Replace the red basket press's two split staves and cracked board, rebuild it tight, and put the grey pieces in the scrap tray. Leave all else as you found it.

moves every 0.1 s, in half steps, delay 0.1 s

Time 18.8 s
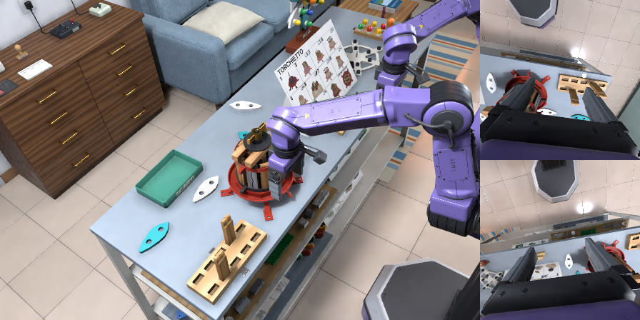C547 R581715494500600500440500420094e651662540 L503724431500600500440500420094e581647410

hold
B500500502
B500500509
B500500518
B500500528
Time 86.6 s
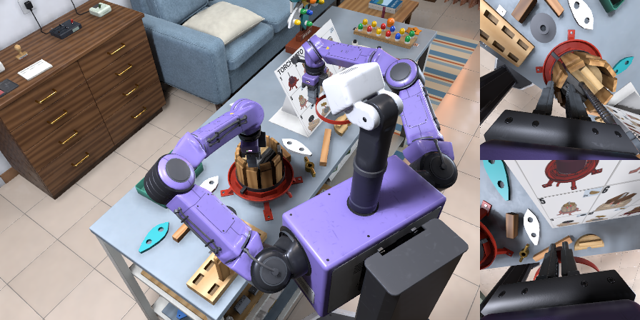C547 R535758558500600500557500582012e591692496 L480745475500599517490483598026e439669395

L573490545540406469500
L584498555540406463500
L584504559539410459500e602444521
L578508559539412453500
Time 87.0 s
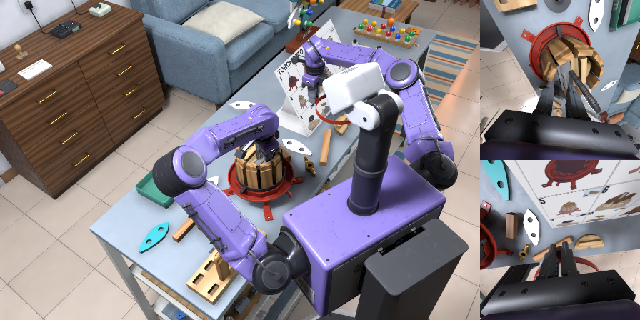C547 R535758558500600500557500582012e591692496 L493744482501592540437469571026e453659396

L562510554539418449500
L541512549539424447500e646454502
L523514541537432449500e670462493
L504520524527448458500e646478494
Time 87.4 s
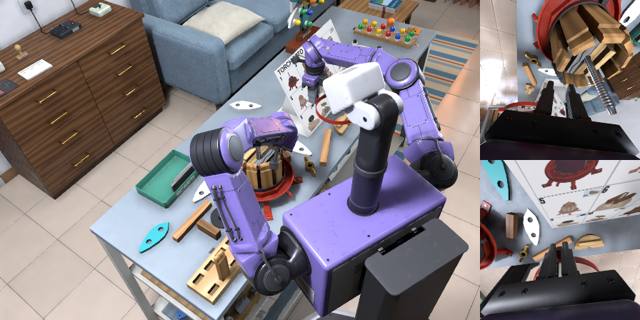C547 R535758558500600500557500582012e591693496 L502745492501580560405481526026e476651397

L491526511518464467500e547498509
L482528505512476475500e450518525
L484534505511484483500
L488540507
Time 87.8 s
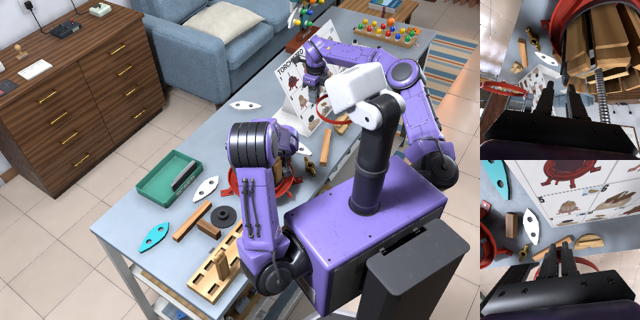C547 R536758558500600500557500582012e591692496 L502750494501573569400498504026e477653400

L498532502
hold
hold
hold
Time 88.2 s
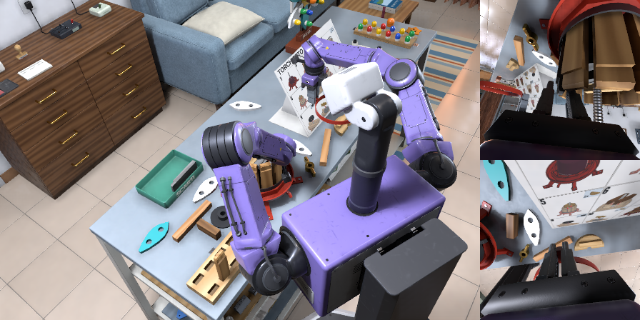C547 R535758558500600500557500582012e591692496 L501755495501571571400500501026e471656404

hold
L498500500
hold
hold
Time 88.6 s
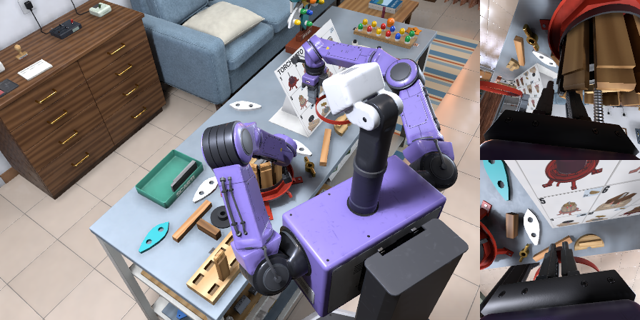C547 R535758558500600500557500582012e591692496 L501755495501571571400500501026e471656404

hold
hold
L500500498500500500474
hold
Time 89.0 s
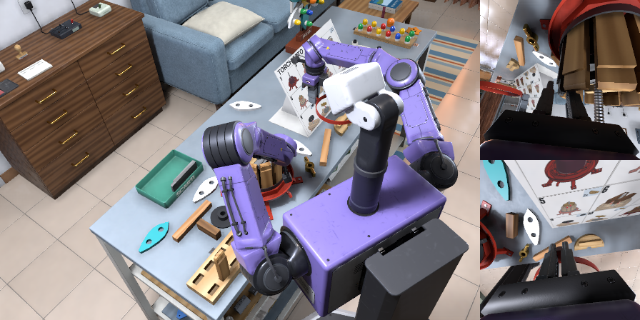C547 R535758558500600500557500582012e591692496 L501755495501571571400500501026e471656404

hold
hold
R477490485498484498500 L500486500
R438478464498456498500 L500464500
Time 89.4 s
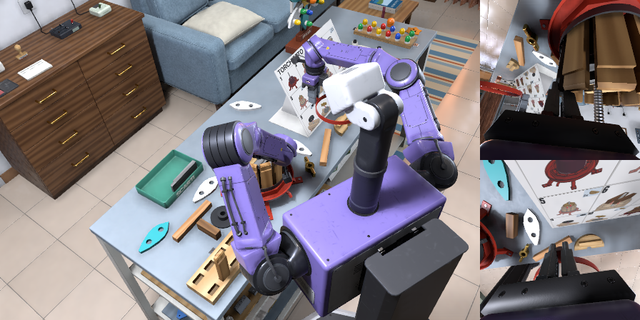C547 R535758558500600500557500582012e591692496 L501755495501571571400500501010e472656404

R398466441500430498500 L500440500e523470456
R377458428500416498500 L500426498e503474454
R371456424500412500500 L502416498501494492500e461488456
R371458426498412500500 L508404497499486482500e437496458
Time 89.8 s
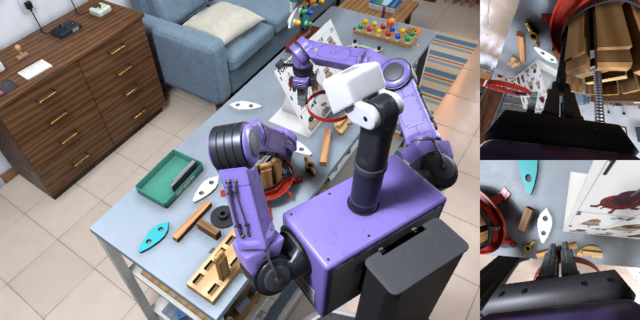C547 R519753549501600500521500598012e580690493 L501745495501571571400500501010e473652396

R394468441498426500500 L508392493498472466500e431500452
R435480462 L503380488497460450500e436498442
R475490482500482500500 L480384473496446434500e421508433
L447402459493434420500e391528425
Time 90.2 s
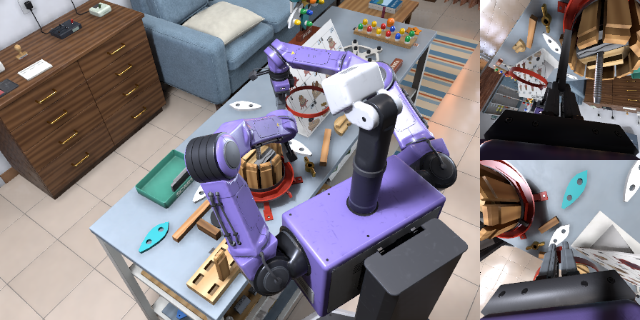C547 R503749540501600499483501599012e571689491 L501730494503571570402516488010e464651390

L410440446491430418500e367554421
L378482440489434423500e366570415
L362516439489442431500e378582410
R498498500 L358538439490448439500e388598409
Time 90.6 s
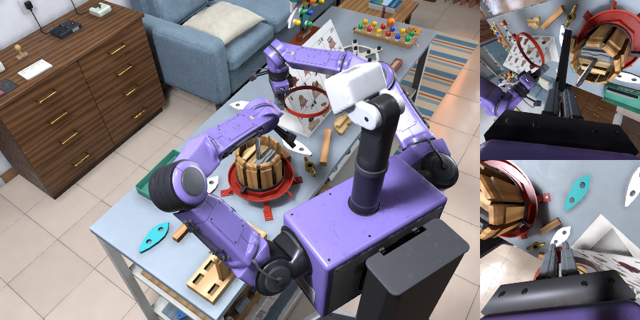C547 R503748539500600499481501598012e571689490 L487717485509572569434557450010e439662373

R502498500502498498500 L362550439490450445500e404606406
L362554439489452449500e416620407
L362556439489454449500e430630406
L360556439487454449500e446636409
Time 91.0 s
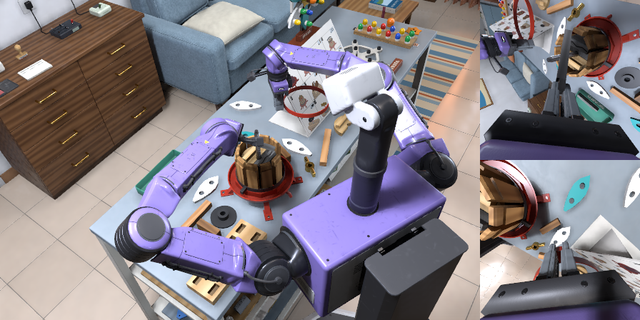C547 R503748539500600500481500598012e571689490 L466723476513571569467569435010e427675361

L360558441487454449500e462638416
L362560445487454449500e479626427
L367564455487454449500e490606445
L369566464485454449500
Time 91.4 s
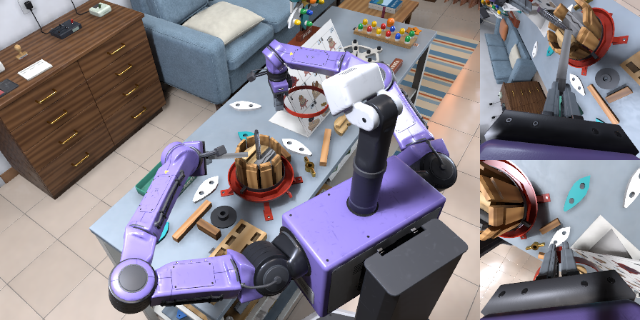C547 R502748539500600500481500598012e571689490 L440734465518571568511567427010e419703344

L374572478483454449500
L379576492483454449500
L390580507485454451500
L399582519485456453500
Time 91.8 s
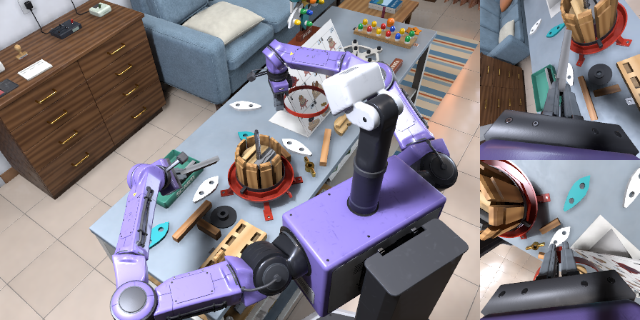C547 R503748539500600500481500598012e571689490 L419746462522571566549551429010e419707343

L408580530485458455500
L416580540485460459500
L425580547485462461500
L433580554486464463500
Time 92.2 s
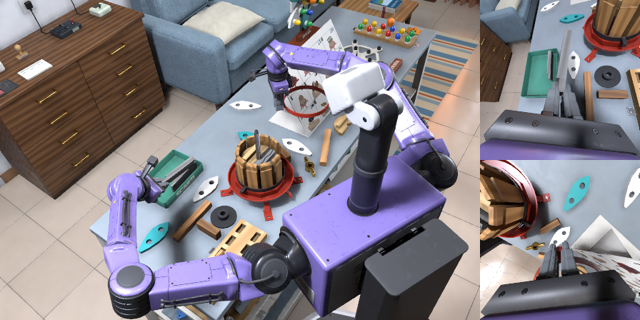C547 R503748539500600500481500598012e571689490 L404759467526571566575528441010e416702355

L440578558488466465500
L444576562488468465500
L455564551490474473500
L474540532493484482500
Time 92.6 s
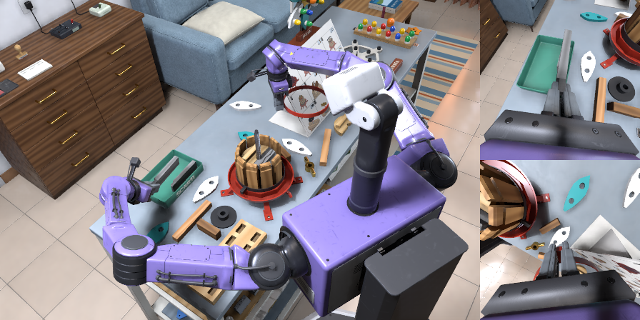C547 R503748539500600500481500598012e571689490 L393772477528571565589505455010e415705374

L491518515498492494500
hold
hold
L502498498
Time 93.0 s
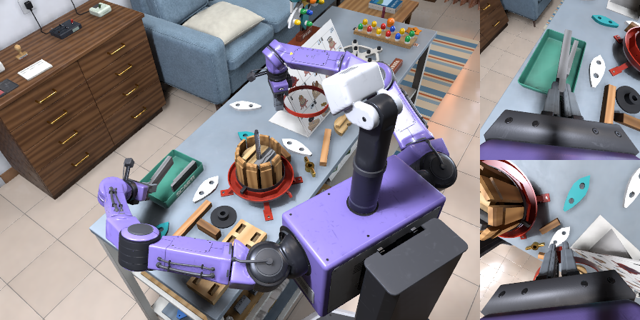C547 R503748539500600500481500598012e571689490 L391776479528571565592500460010e416706377

B500500499
B500500489
B500500472
R506498502 L504498504 B500500454
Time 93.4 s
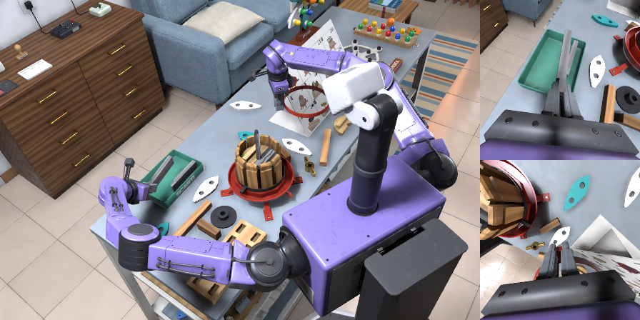C547 R504748540500600500481500598012e572689490 L392776481529570565591500459010e416706378

B500500446
L506498506 B500500449
B500500463
B500500483
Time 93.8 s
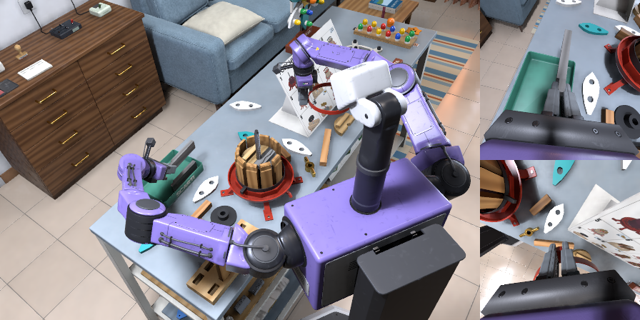C547 R530749546500600500497500600012e590689485 L410776505538571559584500445010e417706400

R491494493 L491500493
R494496494
hold
hold
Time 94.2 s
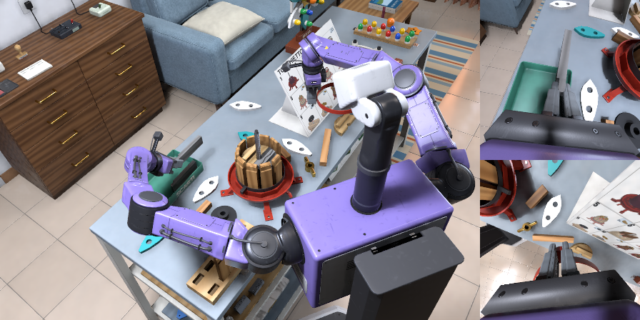C547 R531748545500600500498500600012e590689485 L411776506540570559583500444010e417706400

hold
hold
L500498498
hold
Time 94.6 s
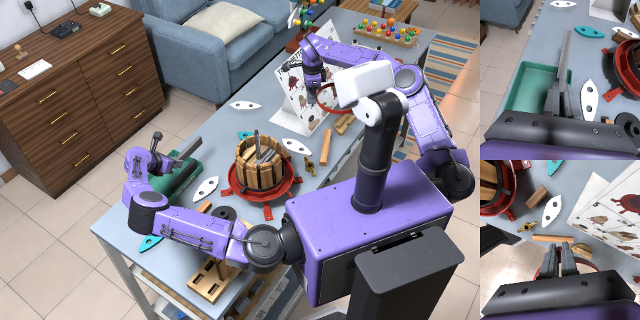C547 R531748545500600500498500600012e590689485 L411776506539571559583500444010e417706400

hold
hold
L461514485
L422530471
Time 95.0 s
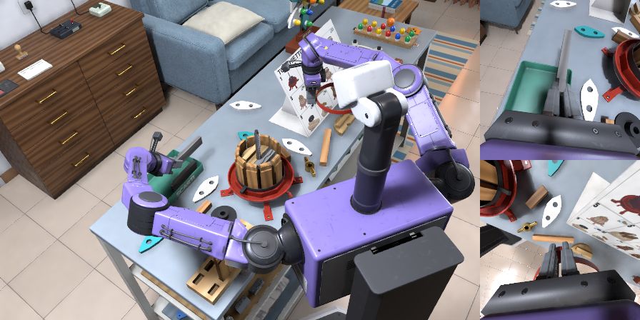C547 R531748545500600500498500600012e590689485 L411776506539571559583500444010e417706400

L405550464
L418556469
L451544481
R502498500
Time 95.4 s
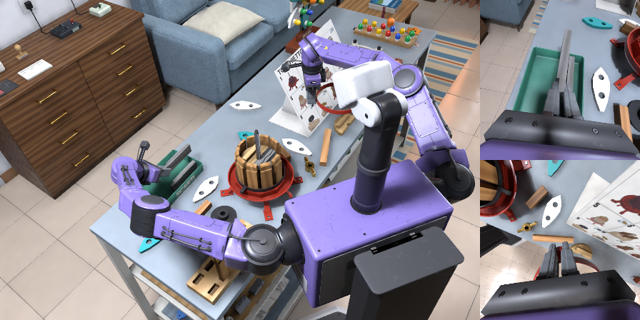C547 R531748545500600500498500600012e590689485 L397784501540570559583500444010e417714403

hold
hold
hold
hold
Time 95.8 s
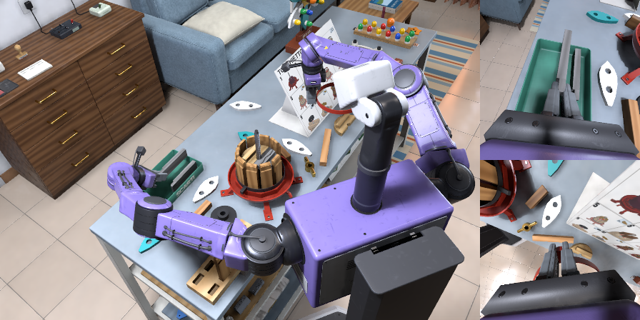C547 R531748545500600500498500600012e590689485 L395786500539571559583500444010e417715404

L498518498
L498536496
L500550496500502498500
L500550498
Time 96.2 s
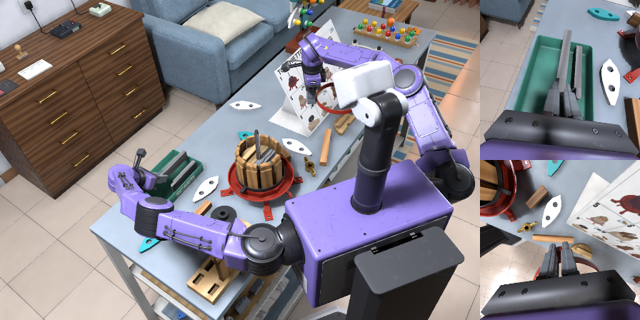C547 R531748545500600500498500600012e590689485 L395790500540571559583500444010e418718405

L500544500
L500534500
L500522498
hold
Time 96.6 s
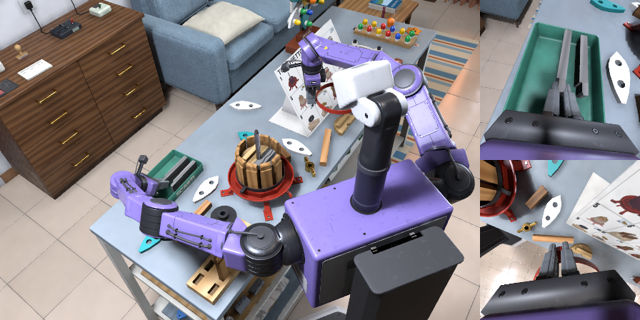C547 R531748545500600500498500600012e590689485 L395797500541570558582499443010e419722408

hold
hold
hold
L500502500500500500514
L500502500500500500512
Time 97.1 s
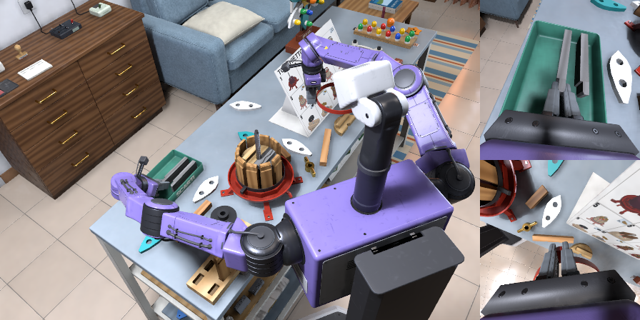C547 R531748545500600500498500600012e590689485 L395797500541570559582500443011e419722408

hold
hold
R500478500 L500488500
R500440500 L500464500
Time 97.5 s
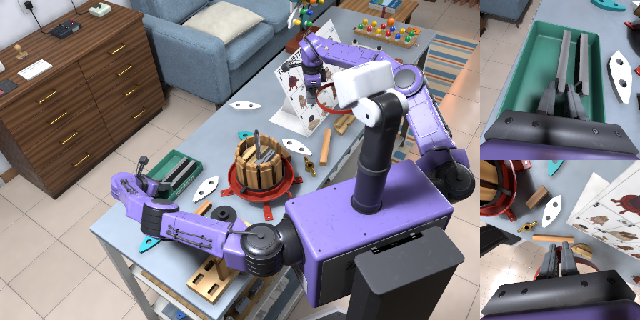C547 R531748545500600500498500600012e590689485 L395797500541570559582500443022e419722408

R500424498 L502440498502506506500
R502440496 L508424493505516518500
L523426484510536535500e483444451
L545438477518560555500
